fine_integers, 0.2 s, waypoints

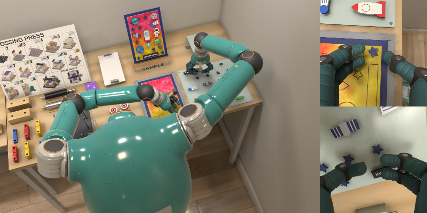R 469 -423 35, 0 0 -100, 28 96 0, 18, tips 0 -18 129, 12 17 130, -12 17 131. L 299 -259 42, 1 -58 -81, -100 -1 0, 26, tips 0 22 145, 12 -21 146, -12 -21 147. Base. Camera -483 -23 1381, 52 -10 -85, -26 -96 -4
46902,-42338,3504,4508,31042,22,1822,0,-1825,12932,1152,1700,13042,-1151,1714,13058,29910,-25944,4247,18762,-18600,6052,2590,0,2208,14525,1152,-2070,14637,-1151,-2116,14669,0,0,0

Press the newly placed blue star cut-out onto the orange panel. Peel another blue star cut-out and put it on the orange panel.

46917,-42288,3492,4498,31008,-16,1789,0,-1837,12932,1152,1712,13034,-1151,1659,13047,29868,-25904,4252,18756,-18580,6075,2677,0,2226,14512,1151,-2135,14629,-1151,-2168,14686,17,-14,1
